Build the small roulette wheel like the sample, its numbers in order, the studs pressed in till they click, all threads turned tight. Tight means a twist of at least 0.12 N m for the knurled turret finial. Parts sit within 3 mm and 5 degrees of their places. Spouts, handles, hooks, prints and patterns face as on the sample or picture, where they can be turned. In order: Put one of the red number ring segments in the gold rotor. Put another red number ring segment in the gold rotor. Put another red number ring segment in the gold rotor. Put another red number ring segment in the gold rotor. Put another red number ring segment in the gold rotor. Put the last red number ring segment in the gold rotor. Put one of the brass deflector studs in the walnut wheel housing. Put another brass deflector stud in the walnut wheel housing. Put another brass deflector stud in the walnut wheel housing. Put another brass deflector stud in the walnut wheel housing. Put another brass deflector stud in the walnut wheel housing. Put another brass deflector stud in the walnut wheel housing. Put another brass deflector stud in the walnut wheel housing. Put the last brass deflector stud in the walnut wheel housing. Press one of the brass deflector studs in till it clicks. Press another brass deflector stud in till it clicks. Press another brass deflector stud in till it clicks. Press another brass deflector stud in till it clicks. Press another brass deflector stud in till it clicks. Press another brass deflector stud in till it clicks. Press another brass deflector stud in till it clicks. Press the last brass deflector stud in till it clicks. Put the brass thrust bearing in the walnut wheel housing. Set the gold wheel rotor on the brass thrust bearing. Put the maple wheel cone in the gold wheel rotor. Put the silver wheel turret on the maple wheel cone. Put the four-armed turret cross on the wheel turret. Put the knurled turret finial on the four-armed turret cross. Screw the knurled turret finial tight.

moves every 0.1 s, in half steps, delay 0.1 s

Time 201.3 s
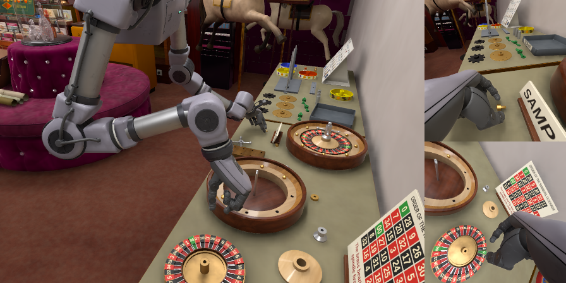C531 R505615367466593483594533493010t515529624i522564626m505544574r489540566l473538559e421579387 L568668561546587482482489402012t515473624i522434626m505457575r489460566l473462559e471586531

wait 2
L498502499
hold
Lt500499500i500501500
Lt500496500i500504500
hold
Lt500496500i500505500
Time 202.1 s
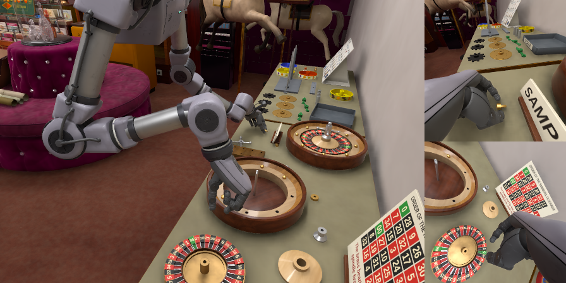C531 R505615367466593483594533493010t515529624i522564626m505544574r489540566l473538559e421579387 L568669561546587482482489402008t515470624i522437626m505457575r489460566l473462559e471586531

Lt500496500i500505500
Li500505500
Lt500497500i500505500
Lt500496500i500506500
Lt500499500i500503499
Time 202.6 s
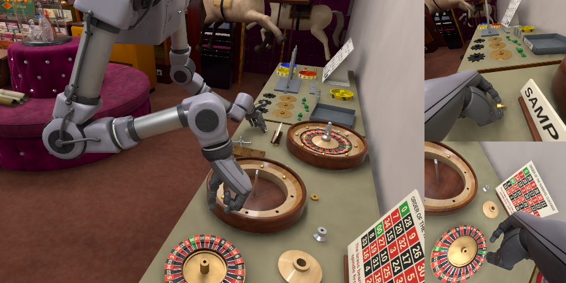C531 R505615367466593483594533493010t515529624i522564626m505544574r489540566l473538559e421579387 L568669561546587482482489402002t515466624i521442626m505457575r489460566l473462559e471586531

Lt500494498i499507497m500500498r500500499l500500499
Lt501489496i499511495m500500497r500500497l500500497
Lt501488496i499512495m500500497
Lt501487496i499512495m500500497r500500497
Lm500500497r500500497l500500498
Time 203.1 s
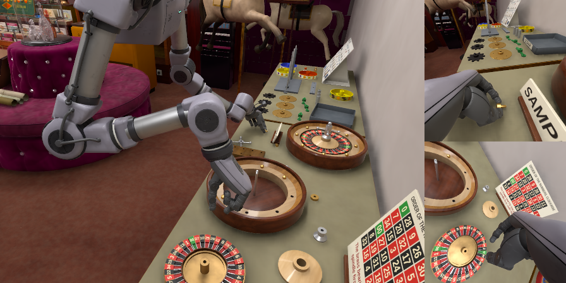C531 R505615367466593483594533493010t515529624i522564626m505544574r489540566l473538559e421579387 L568669561546587482481489402001t515466624i521444625m505456571r489460563l473462556e471586531

Lt502488496m500500497l500500498
Lm500500497r500500497l500500498
Lm500500497l500499498
L499500502m500500497r500499497l500499498
L499482502
L499460502503502500500t502489497i499510497m500500497r500499498l500499498
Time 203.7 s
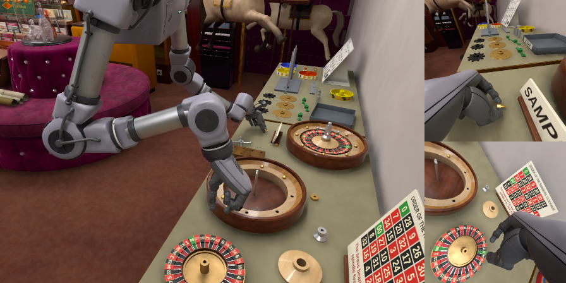C531 R505615367466593483594533493010t515529624i522564626m505544574r489540566l473538559e421579387 L568668561546587482482489402000t514465624i521444625m505456566r488459558l473461553e470586531

L502434501507506501500t502493498i499506498m500499498r500499498
L503420500512512504500t502495499i499505499r500499499
L501430498519518508500t502494499i499506498m500499501r500500501l500500501
L501446498524524509500t502493498i499508497m500500501r500500501l500500501
L503460500525524510500t502491497i499509496
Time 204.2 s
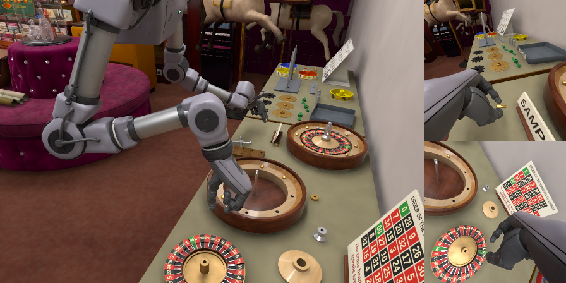C531 R505615367466593483594533493010t515529624i522564626m505544574r489540566l473538559e421579387 L568652561541590487472499404001t514466624i521443626m505455564r488458557l472461552e463585535

L502468501525524510500t502494498i500505498
L502472501525526510500
L500476500525524510500m500500501r500500501
L501480498522522508500l500500501
L501486498518518507500
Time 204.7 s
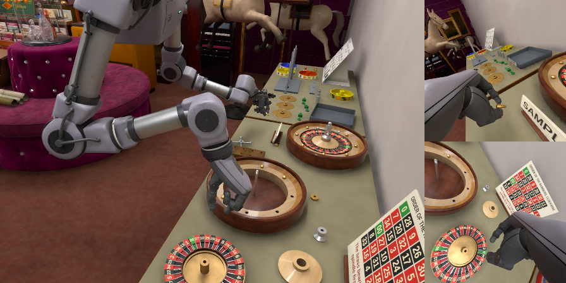C531 R505615367466593483594533493010t515529624i522564626m505544574r489540566l473538559e421579387 L568644561531595501450517415001t515466624i521443625m505456565r488458558l472461552e461584536

L500490500515514504500
L500494500510510503500
L500498500506506502500
L500500500503504503500
L500500500
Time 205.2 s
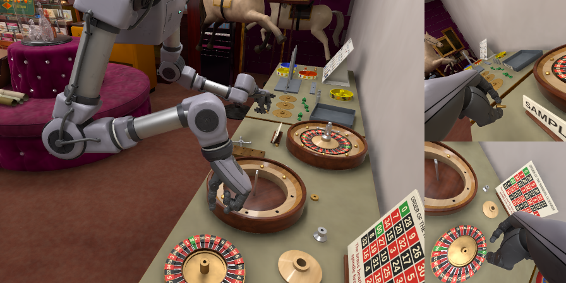C531 R505615367466593483594533493010t515529624i522564626m505544574r489540566l473538559e421579387 L568642562527596507441523422001t515466624i521443625m505456565r488458558l472460553e460584536

hold
hold
B499500498
B498501494
B496502487
B495504480
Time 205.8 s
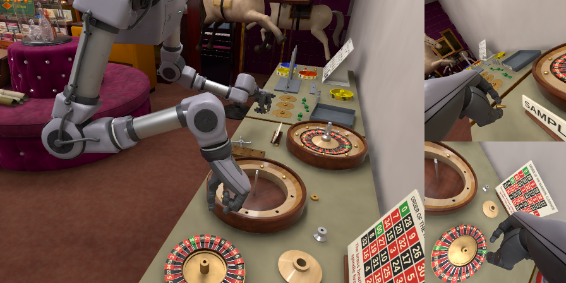C531 R504615366466593484594533492010t515529624i522564626m505544574r489540566l473538559e419579388 L568642561527596507440523423001t515466624i521443625m505456565r488458558l472460553e461584536

B493505473
B491506466
B489508460
B487509453
B486510448
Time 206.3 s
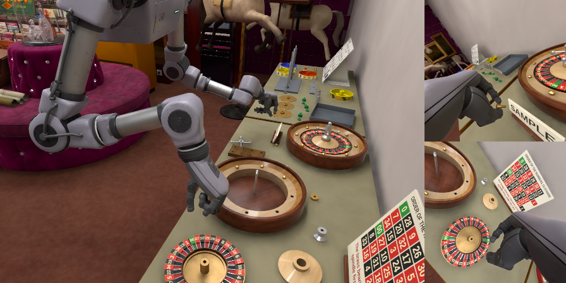C531 R489615365464593488592533481010t515529624i522564626m505544574r489540566l473538559e406579397 L576642550528596504431523431001t515466624i521443625m505456565r488458558l472460553e467584539

B484511442
B483513437
B482514432
B481514429
B480515424
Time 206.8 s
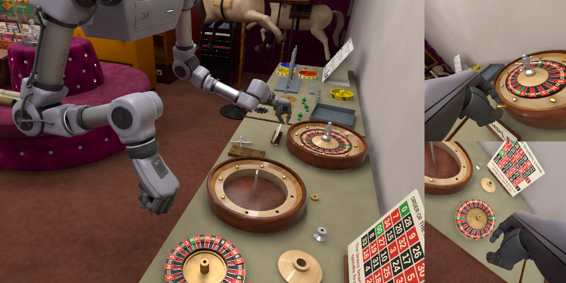C531 R460615368463593496586533461010t515529624i522564626m505544574r489540566l473538559e386579418 L587642528528596498417523448001t515466624i521443625m505456565r488458558l472460553e478584542

B479516421
B479517420
L502498501498500499500 B478517416
L499500502 B478517415
B477518413
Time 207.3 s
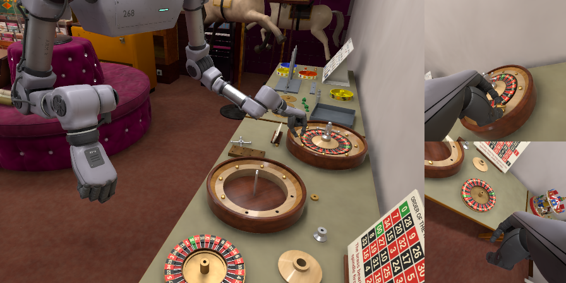C531 R424615380463593507570533437010t515529624i522564626m505544574r489540566l473538559e368579451 L592642497526596490406523475001t515466624i521443625m505456565r488458558l472460553e493584541

B477518412
Lt502493498i499506498 B478518414
Lt502494498 B478517415
B478517415
B478517416
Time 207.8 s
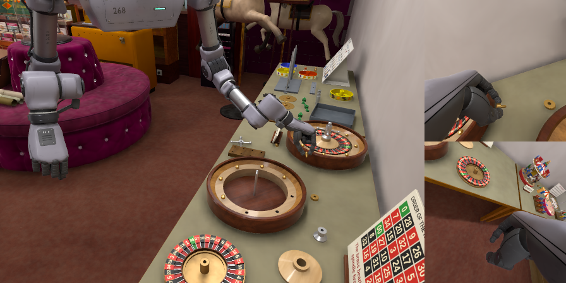C531 R392615405468593519547533418010t515529624i522564626m505544574r489540566l473538559e361579490 L588642462522596482403523506001t515466624i521443626m505456565r488458558l472460553e508584536

Lt502494499 B479517419
Lt502493499i499507498 B479516422
Lt502491498i499508497m500500499r500500499l500500499 B481515427
Lt502493498i500507498 B481514429
Li499506498 B483513435
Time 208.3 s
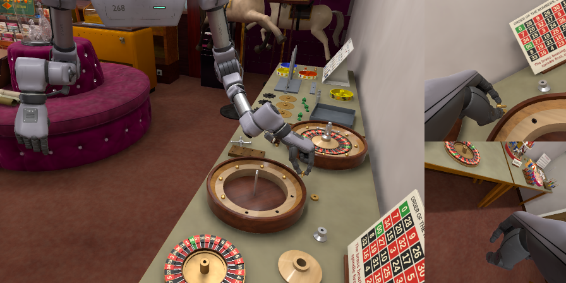C531 R370615436474593527521533408010t515529624i522564626m505544574r489540566l473538559e365579525 L575642434516596476409523533001t515466624i521443626m505456565r488458558l472460553e519584528

Lt501492498i499507498 B484512440
Lt501494498i499506498 B485511444
Lt501493498i499507497 B486509450
Lt502495499i500506498m500500501r500500501 B488508456
Ll500500501 B490507462
